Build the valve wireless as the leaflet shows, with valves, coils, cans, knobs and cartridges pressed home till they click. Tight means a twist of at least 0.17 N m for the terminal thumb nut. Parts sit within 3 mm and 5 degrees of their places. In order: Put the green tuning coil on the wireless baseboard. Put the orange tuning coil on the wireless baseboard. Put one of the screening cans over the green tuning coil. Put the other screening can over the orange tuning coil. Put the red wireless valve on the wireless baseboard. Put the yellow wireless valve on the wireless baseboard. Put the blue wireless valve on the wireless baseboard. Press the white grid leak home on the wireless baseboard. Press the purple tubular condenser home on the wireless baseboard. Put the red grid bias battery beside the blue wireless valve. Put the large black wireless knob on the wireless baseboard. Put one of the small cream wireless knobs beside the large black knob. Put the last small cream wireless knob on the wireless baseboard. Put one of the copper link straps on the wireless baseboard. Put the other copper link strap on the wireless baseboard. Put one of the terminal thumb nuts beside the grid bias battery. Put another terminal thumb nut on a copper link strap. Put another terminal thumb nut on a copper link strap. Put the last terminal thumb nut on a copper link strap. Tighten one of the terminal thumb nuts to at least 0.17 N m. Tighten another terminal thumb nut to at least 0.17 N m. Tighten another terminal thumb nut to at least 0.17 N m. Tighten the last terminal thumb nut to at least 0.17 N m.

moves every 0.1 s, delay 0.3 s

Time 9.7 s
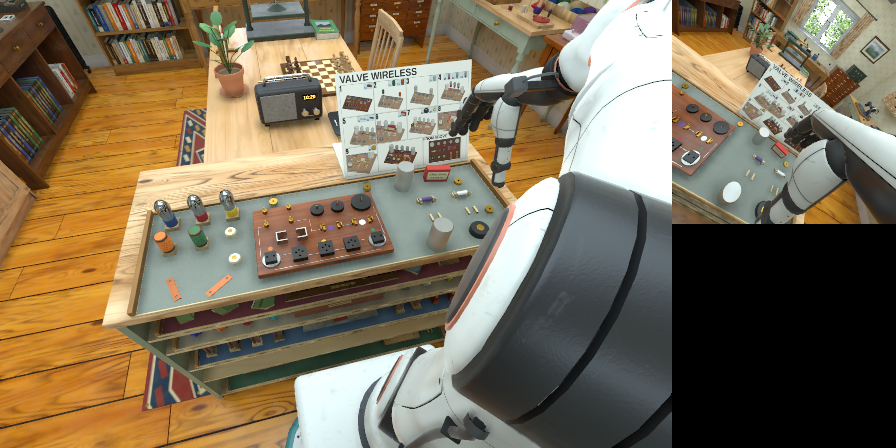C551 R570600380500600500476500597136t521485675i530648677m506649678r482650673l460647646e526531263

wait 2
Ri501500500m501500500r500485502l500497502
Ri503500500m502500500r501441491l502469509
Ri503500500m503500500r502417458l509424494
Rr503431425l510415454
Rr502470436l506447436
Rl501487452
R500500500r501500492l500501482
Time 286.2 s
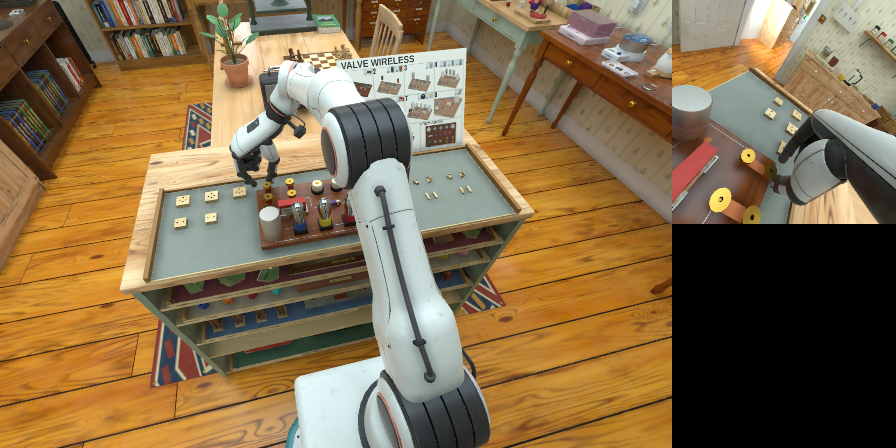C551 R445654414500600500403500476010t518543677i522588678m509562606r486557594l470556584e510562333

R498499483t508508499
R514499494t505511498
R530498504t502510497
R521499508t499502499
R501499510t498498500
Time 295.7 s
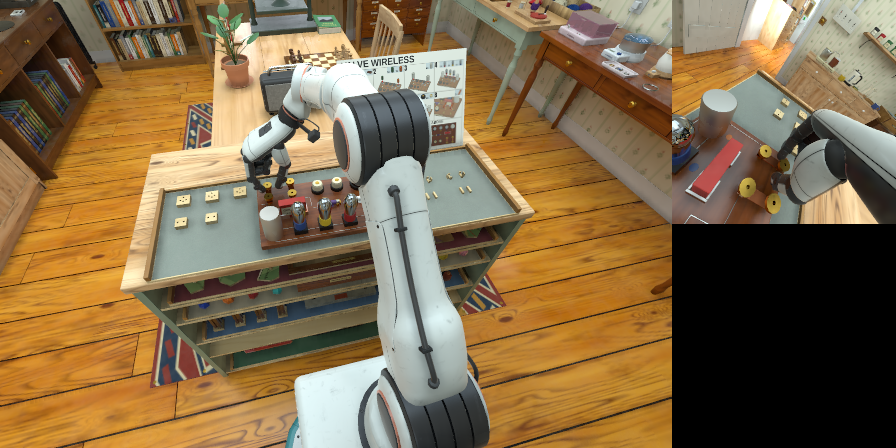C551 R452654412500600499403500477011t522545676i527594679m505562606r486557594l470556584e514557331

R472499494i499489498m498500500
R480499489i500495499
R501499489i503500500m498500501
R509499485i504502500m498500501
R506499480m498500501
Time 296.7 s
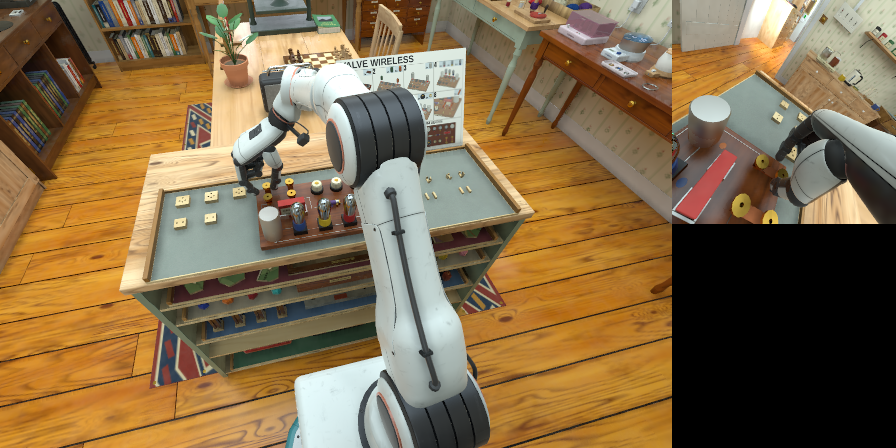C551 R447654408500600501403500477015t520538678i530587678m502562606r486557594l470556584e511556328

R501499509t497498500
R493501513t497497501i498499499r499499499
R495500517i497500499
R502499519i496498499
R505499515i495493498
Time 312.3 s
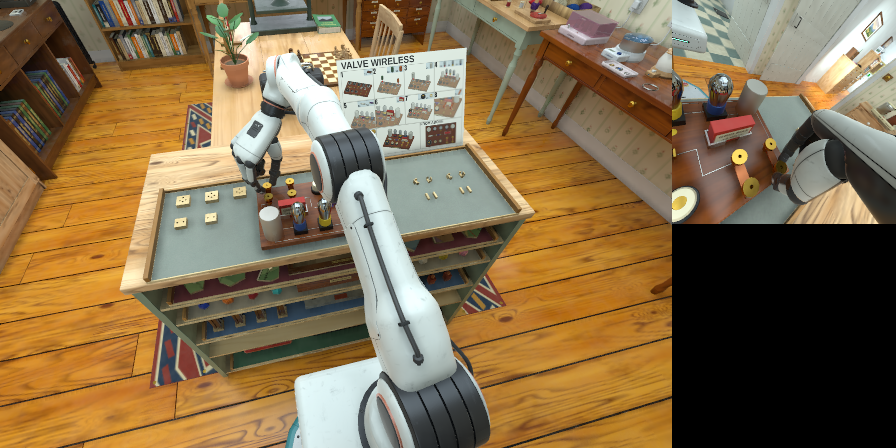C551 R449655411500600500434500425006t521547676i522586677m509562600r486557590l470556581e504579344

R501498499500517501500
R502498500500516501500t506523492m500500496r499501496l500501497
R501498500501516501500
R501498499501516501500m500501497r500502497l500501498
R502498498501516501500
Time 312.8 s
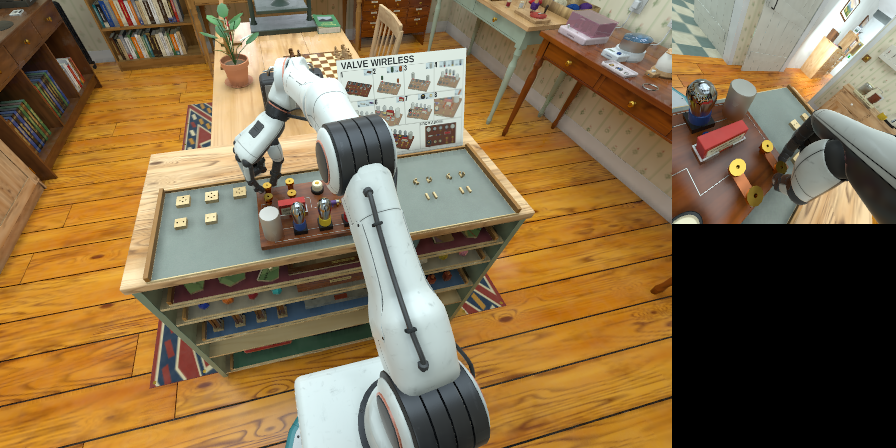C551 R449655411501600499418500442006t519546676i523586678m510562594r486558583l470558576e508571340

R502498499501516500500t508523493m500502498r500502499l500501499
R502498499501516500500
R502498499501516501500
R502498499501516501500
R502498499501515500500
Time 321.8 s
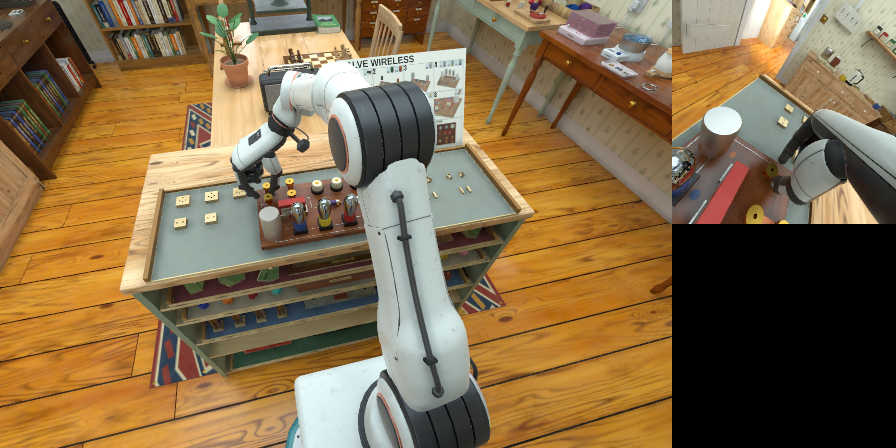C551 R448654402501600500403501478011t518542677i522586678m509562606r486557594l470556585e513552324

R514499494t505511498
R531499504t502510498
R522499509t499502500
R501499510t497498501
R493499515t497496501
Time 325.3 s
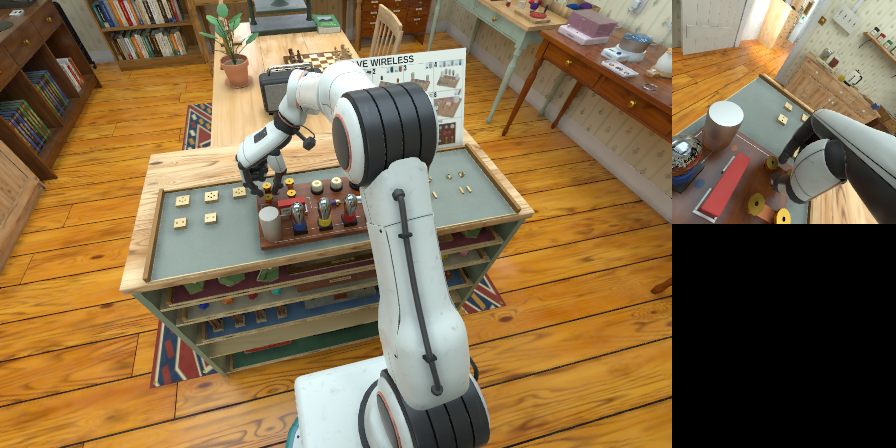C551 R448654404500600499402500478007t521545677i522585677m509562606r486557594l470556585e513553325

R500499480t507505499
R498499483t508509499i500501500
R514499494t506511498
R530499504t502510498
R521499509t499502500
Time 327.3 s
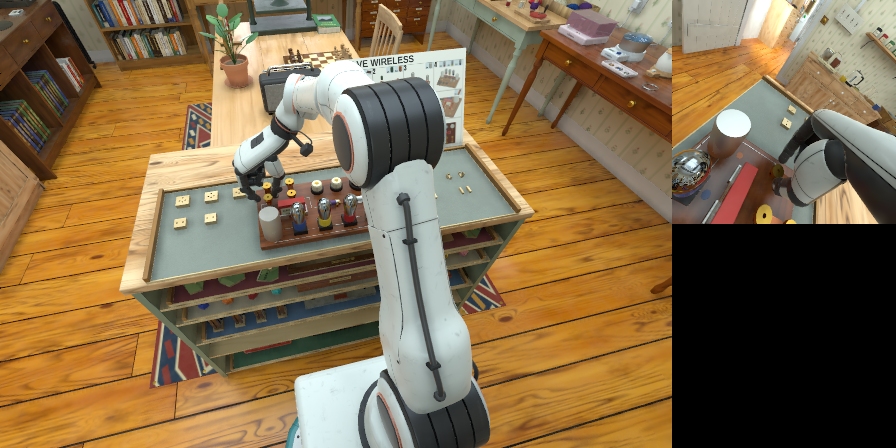C551 R450654399500600501402500478014t516539677i522587678m509562606r486557594l470556585e514549321

R522499509t499502499
R501499510t497498500
R493499516t497496501
R496499522
R503499521i500494499
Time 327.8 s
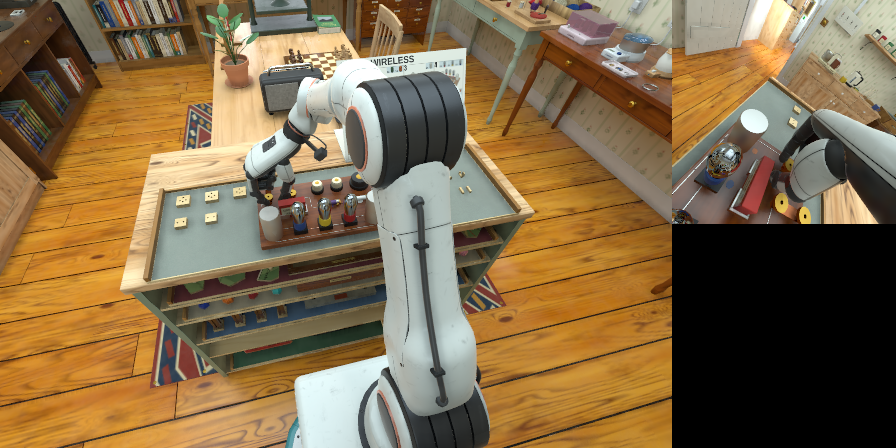C551 R456654397499600500402499478006t525548676i522590678m509562606r486557594l470556585e517547319

R505499515i501492499
R488499503i501491499
R471499494i501492498
R479500489i500498499
R500499489i500502500
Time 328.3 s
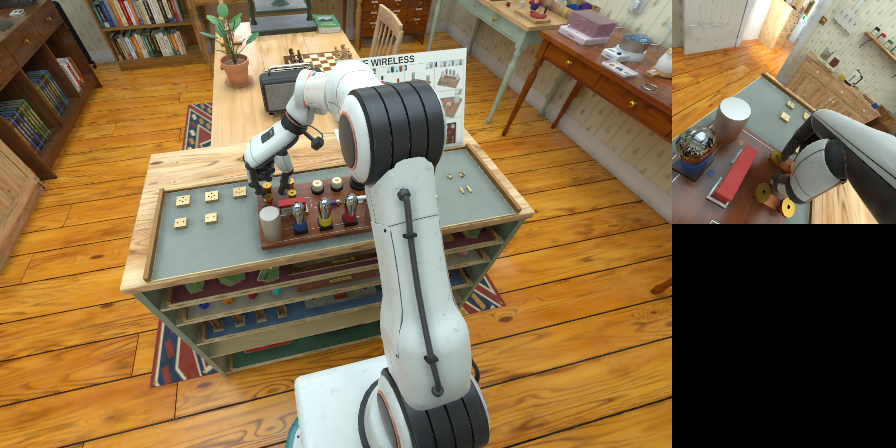C551 R455654405500600499402500478011t522544677i521592679m509562606r486557594l470556585e515553325

R509499485i499504501
R506499480t504504499
R500499480t506505499
R498499484t507509498i500501500
R514499494t505511498
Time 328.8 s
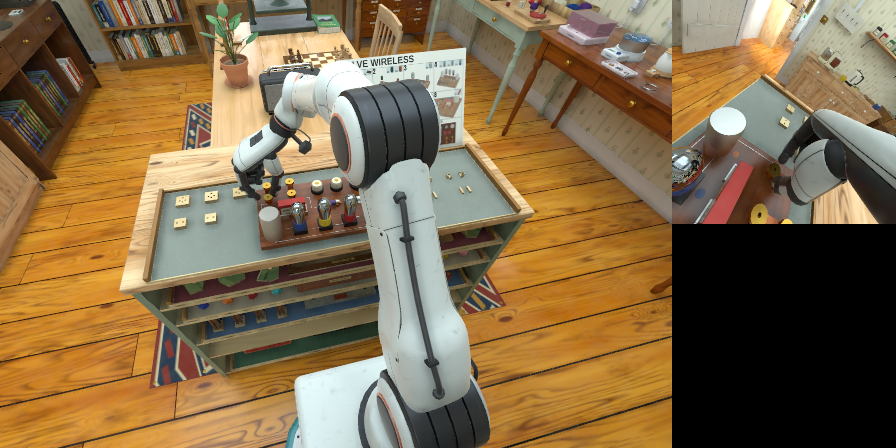C551 R449654401500600500403500478012t516541677i522587678m509562606r486557594l470556585e513551322

R530499504t502510498
R521499509t500502500
R501499510t498498501
R493499515t498497501
R496499521t498497500i499498499
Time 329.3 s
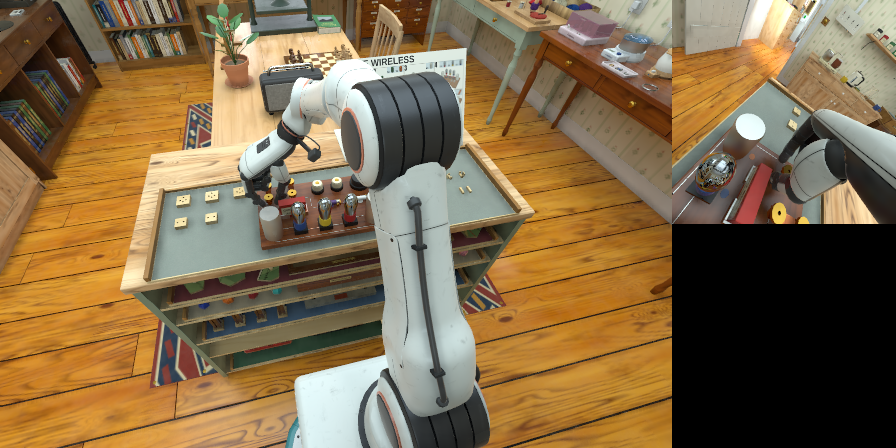C551 R456654396500600501402500478006t524548676i522588678m509562606r486557594l470556585e517547319

R503499521i499494499
R505499515i500491498
R488499503i501490498
R471499494i501491498
R480500490i500498500
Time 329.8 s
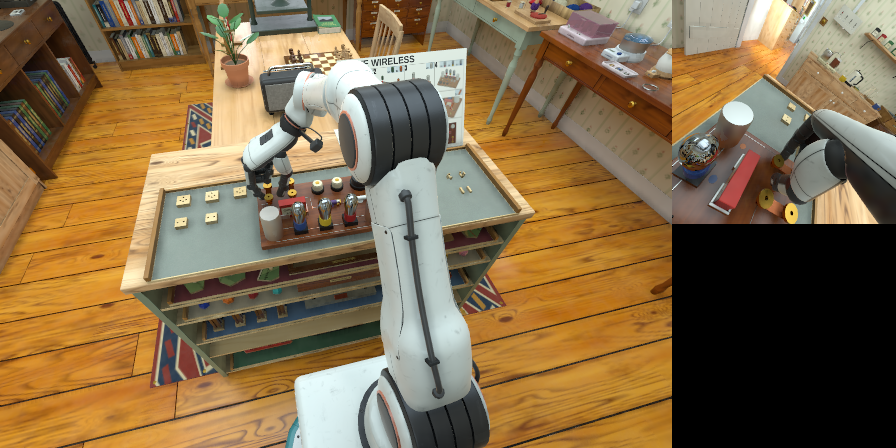C551 R455654404500600499403500478012t522545676i521594679m509562606r486557594l470556585e515552325

R500499491i500502501
R507499493t502503500i500503501
Ri500503500
Rt504504500
Rt505504500
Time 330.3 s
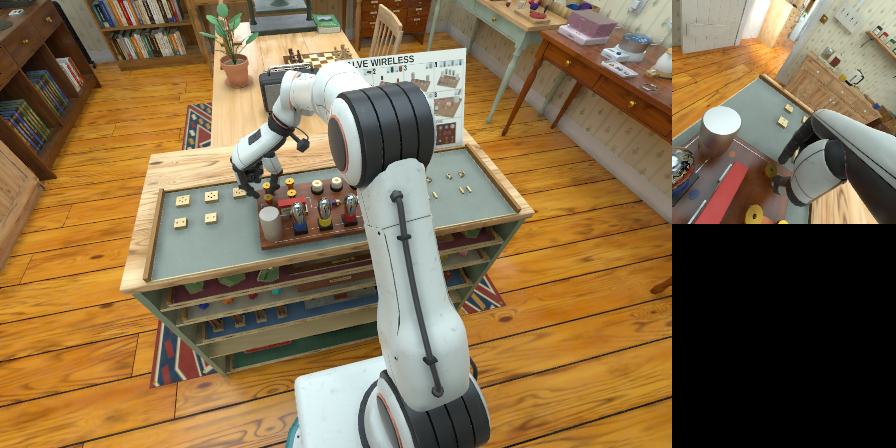C551 R448654402501600500402501478010t518542676i522586678m509562606r486557594l470556585e513552324

R501499496t506504500
R502499489t506505499
R503500482t507505499
R499500480t508507499
R497499483t508510498
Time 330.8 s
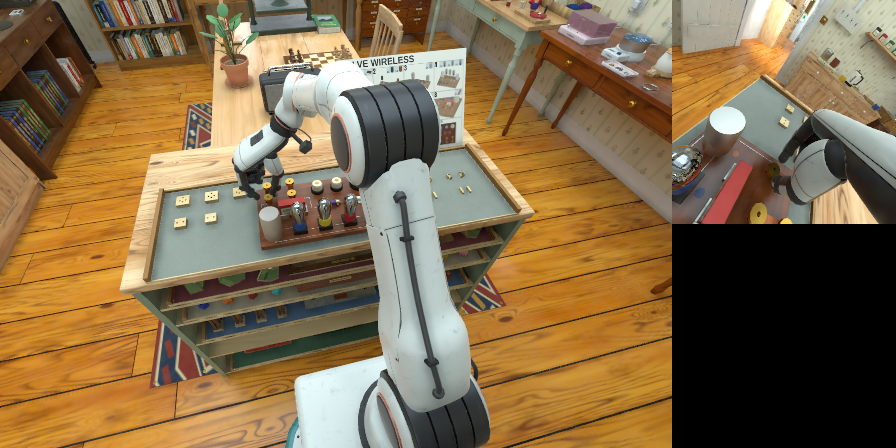C551 R449654402500600500403500478011t518542677i522588678m509562606r486557594l470556585e513551323

R514498494t504512498
R531498505
R521499509t497499500
R501500510t495495500
R494500515t496495501i499497500
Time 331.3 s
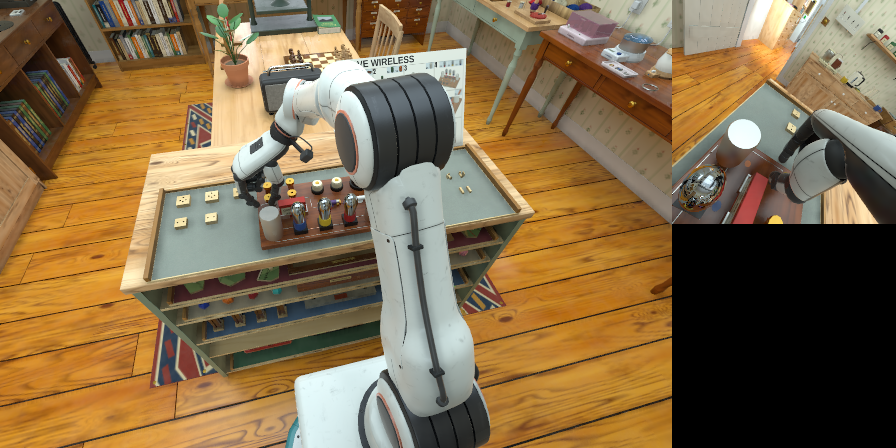C551 R452654395500600501402500478006t526548676i522588678m509562606r486557594l470556585e515547318

R496499521
R503499520i499493499
R505500515i500491498
R488499504i501490498
R471499494i501491498
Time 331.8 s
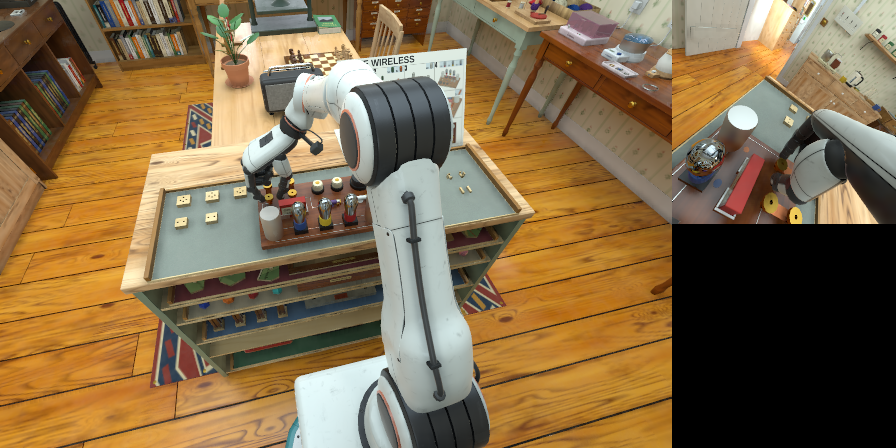C551 R454654402500600499403500478012t522545677i521595680m509562606r486557594l470556585e515551323

R480500489i500498499
R501499489i499503500
R509499485t501503499
R506499481t504503499
R500499480t507504499
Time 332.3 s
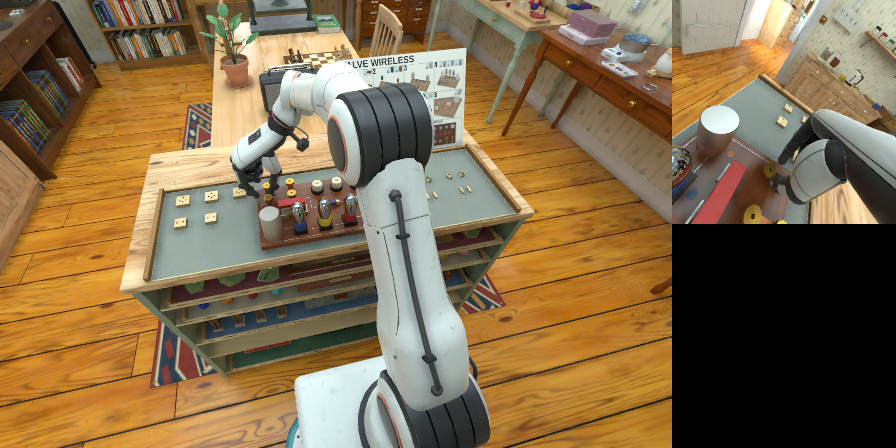C551 R447654403501600500402501478010t520542677i522584677m509562606r486557594l470556585e512553325

R498499482t509508499
R513499492t509512498
R530499504t504511498
R522499510t500502500
R501499510t497498501
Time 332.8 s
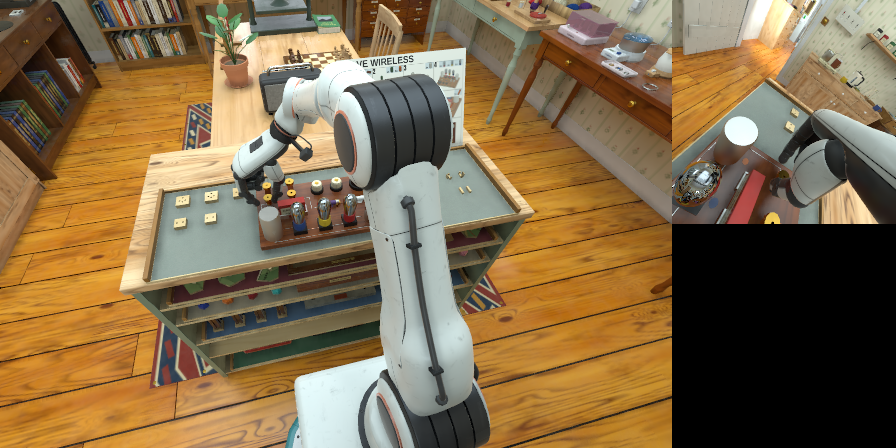C551 R449654395500600500402500478015t521538677i522587678m509562606r486557594l470556585e514548319

R493499515t497497501i500498500
R496499522
R501498523
R503499518i498500500
R487499509
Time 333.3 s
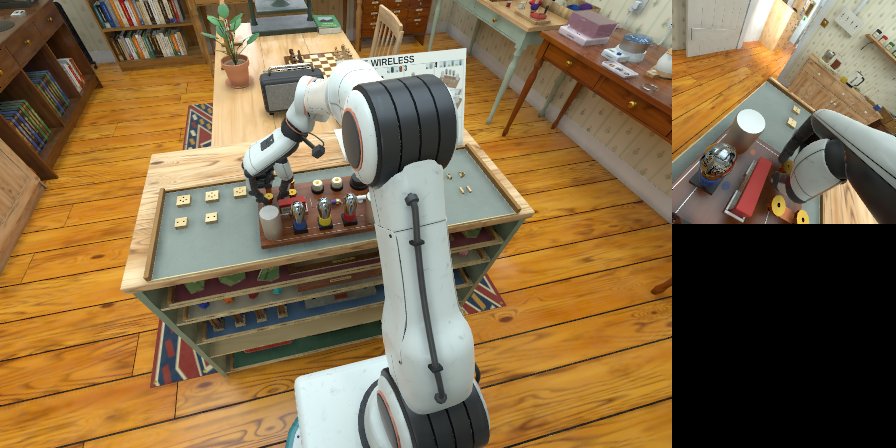C551 R455654399500600499403500477007t522546677i523587678m509562606r486557594l470556585e516549322

R471499500i498497499
R480499493i499498499
R498499489t498505498i500501499
R509499489t498508497i500504500
R512499491500497501500t499507498
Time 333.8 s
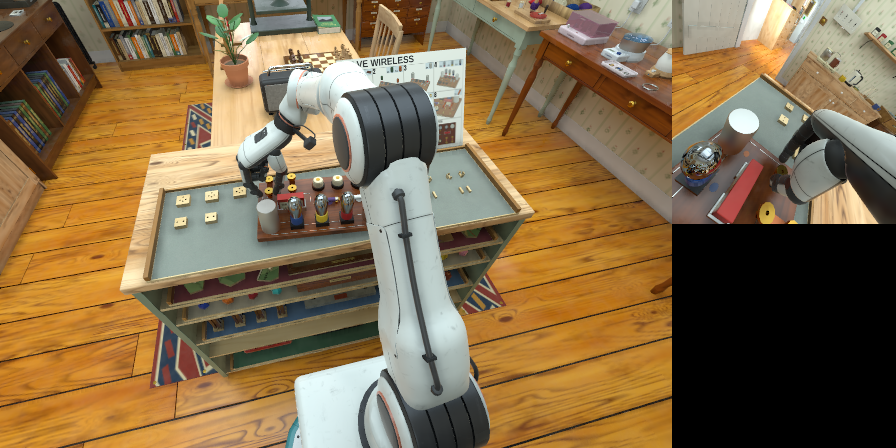C551 R449654404500600499403500478016t523538678i522589678m509562606r486557594l470556585e513553326

R509499495500483500500t499502499
R503500498500468500500t500499500
R500501500499460500500t500498501
R500501499499462499500
R500500499499477499500
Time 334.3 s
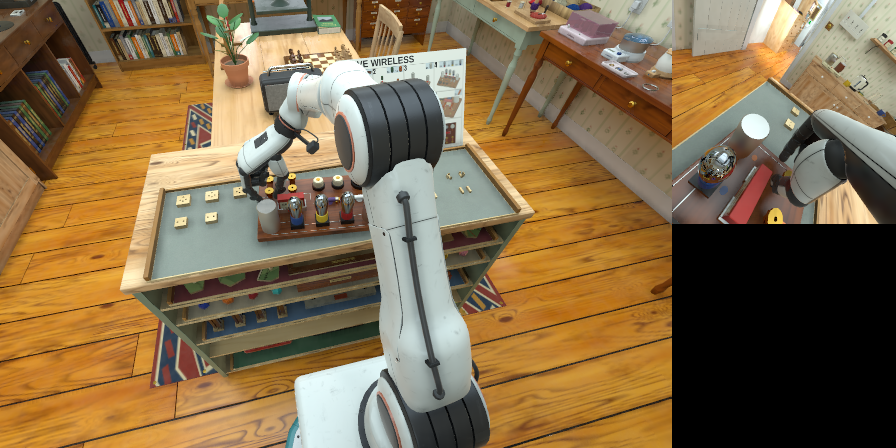C551 R452654400500600501405500468012t521543676i522592678m509562606r486557594l470556585e513552324

hold
hold
R500500499499500499500
R500500499t497500499
R500500501
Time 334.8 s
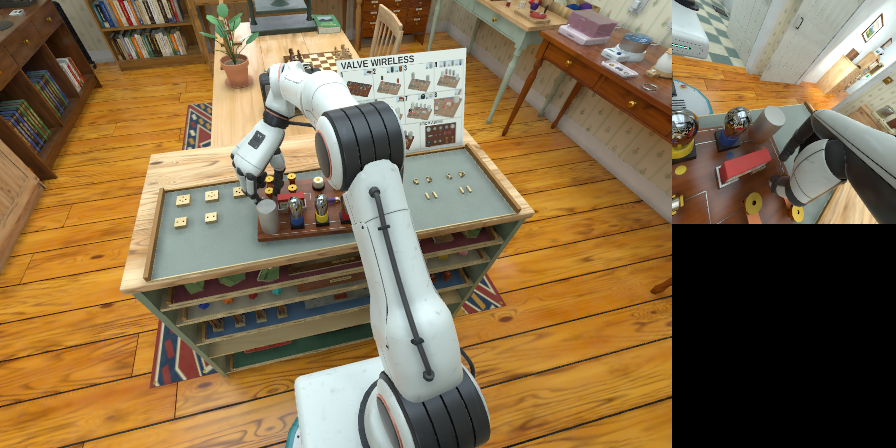C551 R452654400499600501433500426015t523541677i522592678m509562606r486557594l470556585e508564334

R499500512500504500500
R499500521500507500500t496500500
R499500517500505500500
hold
R501499499t501500500
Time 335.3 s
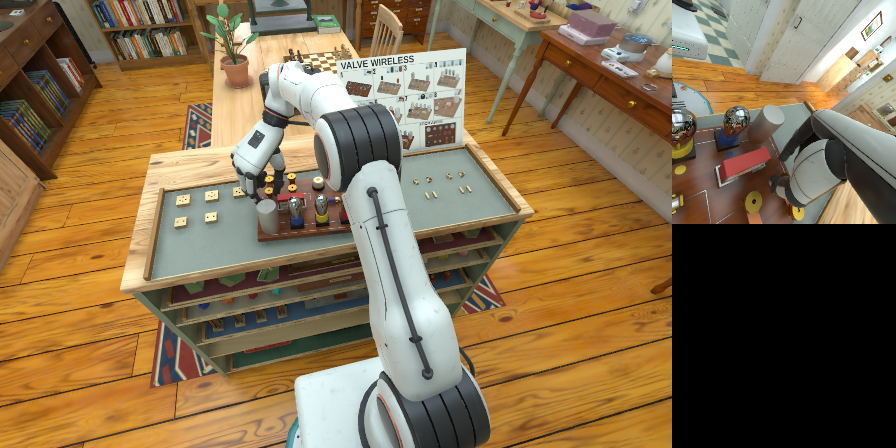C551 R452655402500600500431500428014t525541676i522592678m509562606r486557594l470556585e507566336

Rt502503500i500498500
Rt502508500i500492500
Rt501502500i500498500
Rt501506498i500495498m500500498r500500499l500500498
Rt502514495i502487495m500499495r500500496l501500496
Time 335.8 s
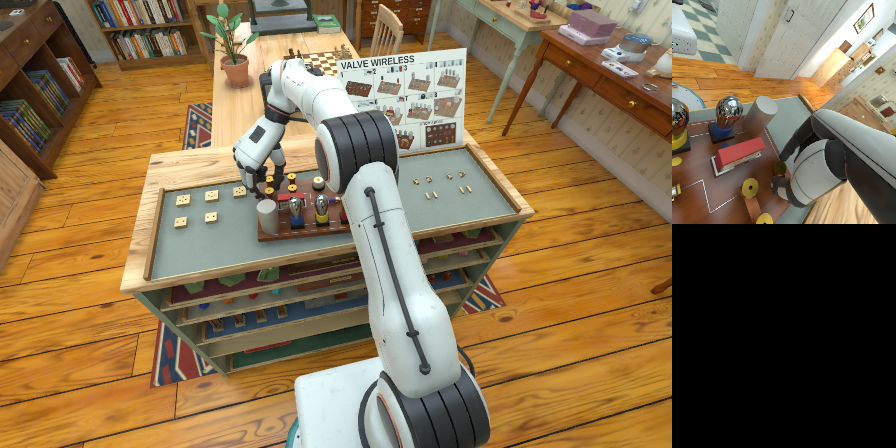C551 R451655406500600499428500431014t520541676i522591678m509562606r486557594l470556585e507569338

Rt503523493i504479493r500500496
R501498499500502501500i503480493m500500495r500500496l501501496
R501498499500507501500t502522493i503480493m500500495r500500496l501501496
R501498499500513500500t502523493m500500495r500500496
R501498499501516500500m500500496r500501496l500501497
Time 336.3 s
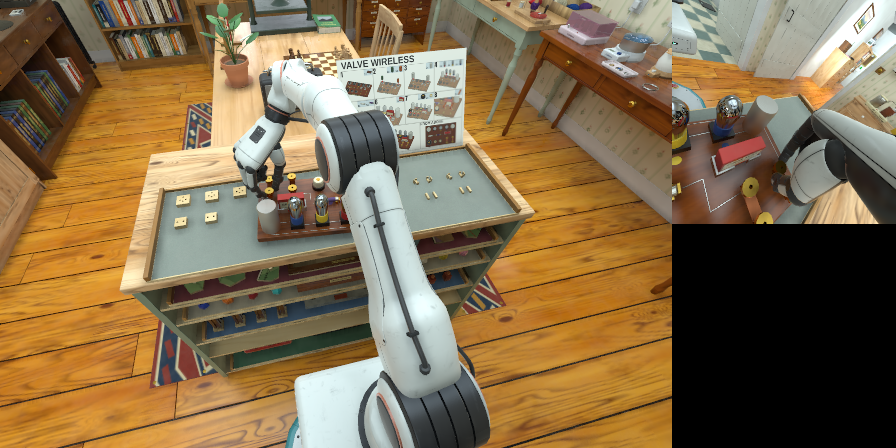C551 R451655406500600500428500431007t521545676i522586677m509561602r486557590l470556581e507569338

R501498499501516500500t504522493m500500496r500501496l500501497
R501498499501516501500m500500496r500501496l500501497
R501499499501516501500m500500496r499501496l500501497
R501498499501516501500
R501498499500516500500t507522493m499501497r499502498l500501498
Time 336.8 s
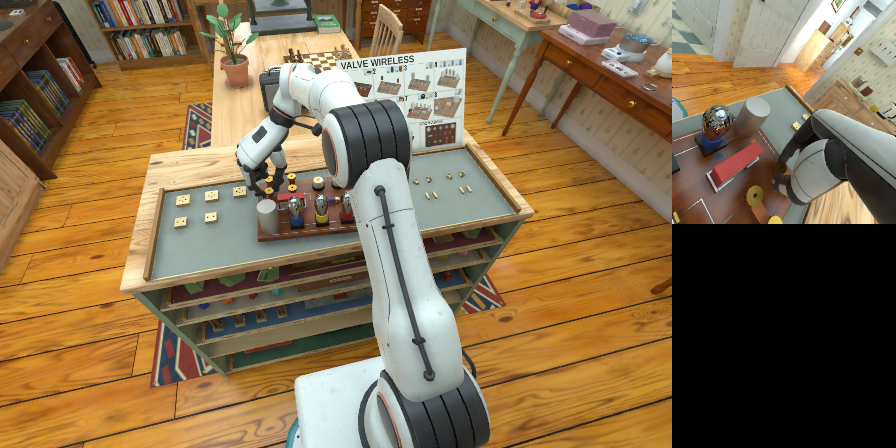C551 R451655406501600500414500449006t519546676i522585677m510562595r486558584l470558576e510562334

R501498499500516500500
R501498499501516501500m500502498r500502499
R502499499501516501500
R502498499501516500500
R501498499501515500500t510522493r500501499
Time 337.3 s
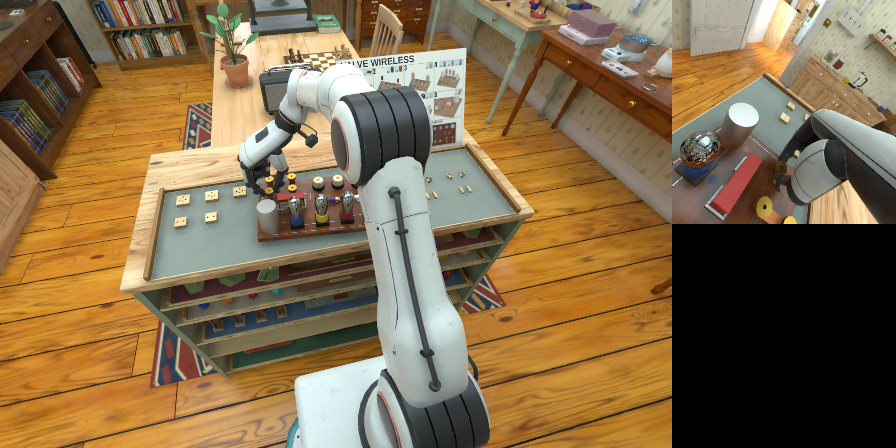C551 R451655406501600499403500477005t517546675i523584677m509563590r486559580l469559572e513555327

R501499499501514500500
R502498499501514500500
R501498499501514500500
R501499500501514500500t511522493
R502498500501514500500
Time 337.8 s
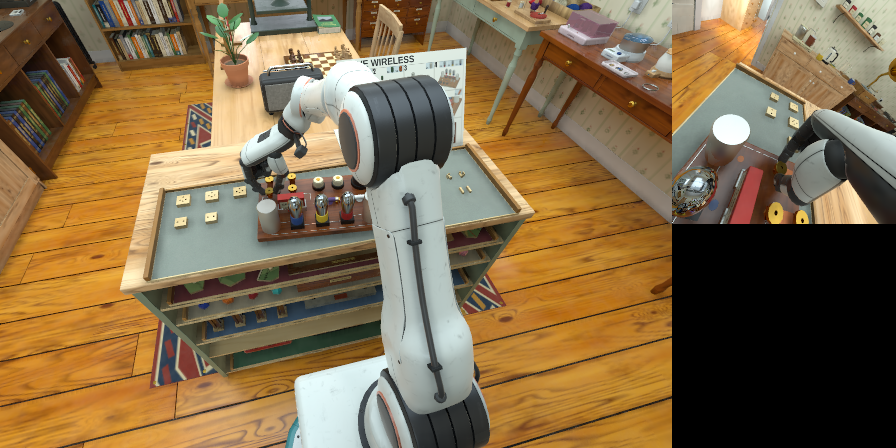C551 R451655406500600499400500506006t517547675i523584677m510564589r486561579l469559572e515549320

R502499499501514500500
R501499499501513500500t512522493i502482494
R501499499501508500500
R501498499501503500500
hold
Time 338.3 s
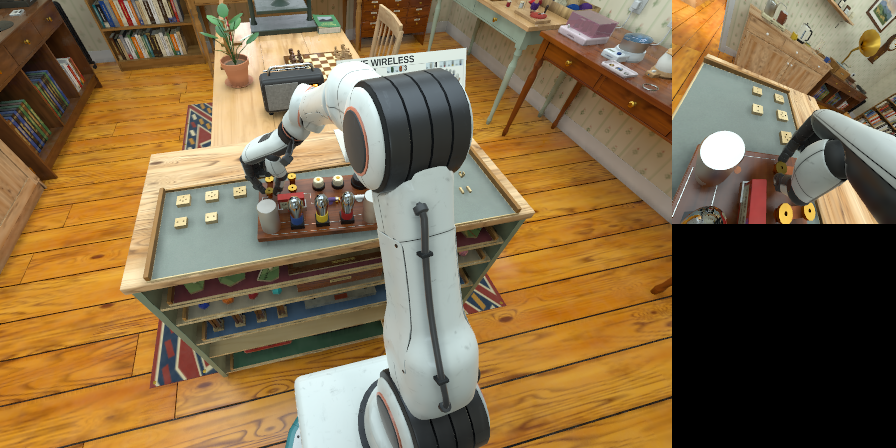C551 R451655406500600499405500531006t517547675i523585677m510564589r486561579l469559572e516544314

R501499500
R501499499500500500500t513522493
hold
hold
hold
hold
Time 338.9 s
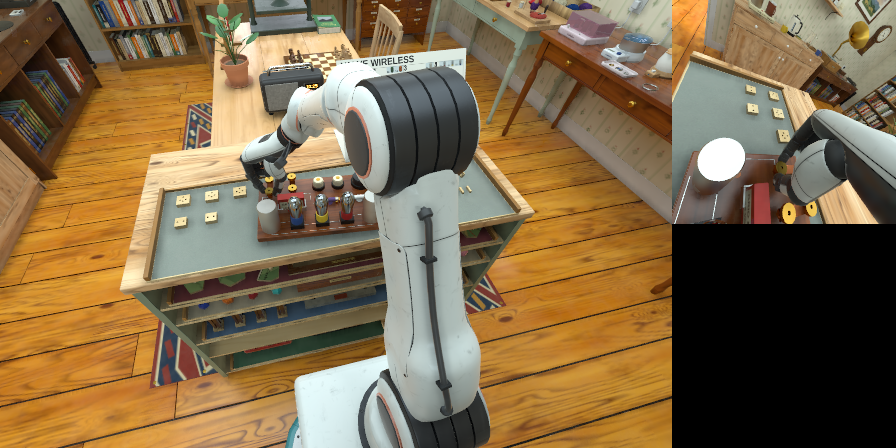C551 R451655406500600500407500537006t518547675i522585677m510564589r486561579l469559572e517543312

Rt507514496i501489496
Rt501502500i500498500
Rt500499500i500501500
Rt501499500i500501500
Rt501498500i500502500
Rt501498500i500502500
Rt501497500i500503500
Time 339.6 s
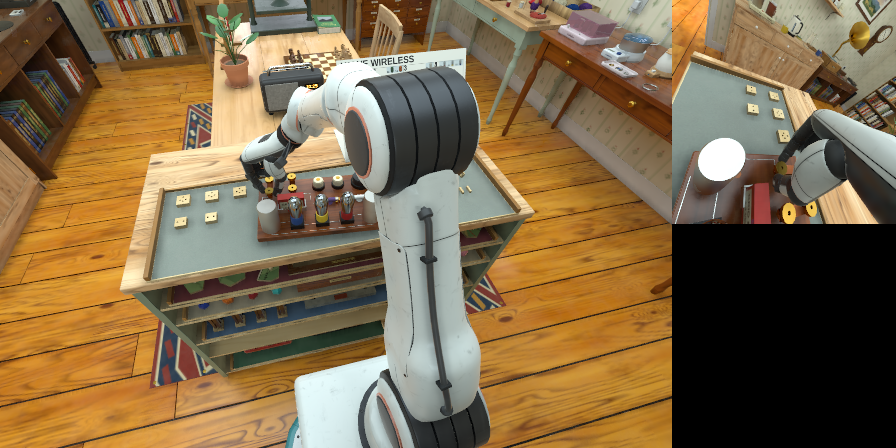C551 R451655406500600500407500537009t518545676i522587677m510564589r486561579l469559572e517543312

hold
Rt501498500i499503500m500500503r500499502l500499502
Rt501498500i499503500m500498510r500497509l501497508
Rt502498501m500499507r500498507l501498506
Rm499499510l502497505
Ri500501500m499500508r500498505l501498504
Rm499500507
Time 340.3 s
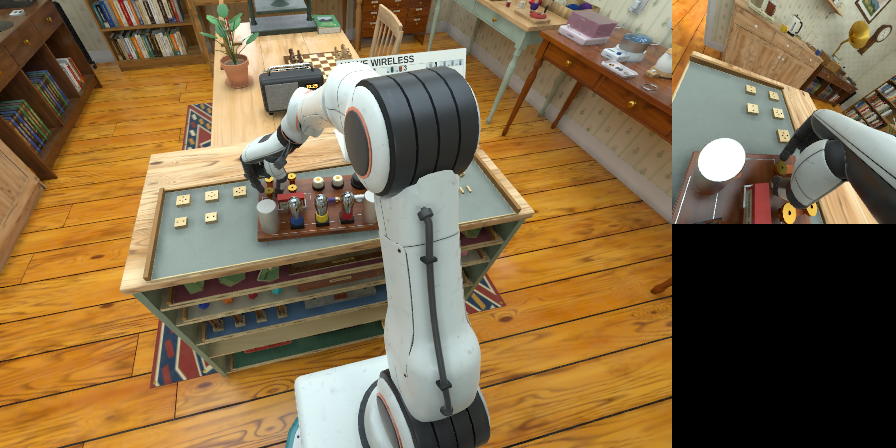C551 R451655406500600500407500537016t520540676i522593678m510562595r486558585l469557577e517543312

Rr500498504
R501495499m500500502r500500503l500501502
R501486499
R504479501500496500500r500501502l500501502
R513478505500486500500
